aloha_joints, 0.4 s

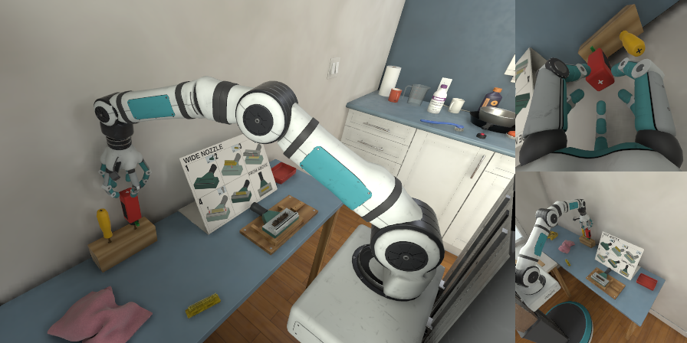R joints -18 52 54 -3 67 20, 760 222 248, 12 0 -99, 99 -1 12, 61, tips 0 -39 147, 37 -12 146, 22 32 147, -23 31 146, -37 -12 146. Torso joints 685. Base. Camera 49 496 753, 52 -67 -53, -75 -65 8
[-0.320, 0.916, 0.941, -0.044, 1.168, 0.341, 0.39, 0.000, -0.039, 0.147, 0.037, -0.012, 0.146, 0.022, 0.032, 0.147, -0.023, 0.031, 0.146, -0.037, -0.012, 0.146, 0.685, 0.000, 0.000, 0.000]

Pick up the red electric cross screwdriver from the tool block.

[-0.316, 1.006, 0.898, -0.032, 1.163, 0.334, 0.30, 0.000, -0.034, 0.146, 0.032, -0.010, 0.145, 0.018, 0.026, 0.145, -0.020, 0.027, 0.145, -0.032, -0.010, 0.145, 0.685, 0.000, 0.000, 0.000]
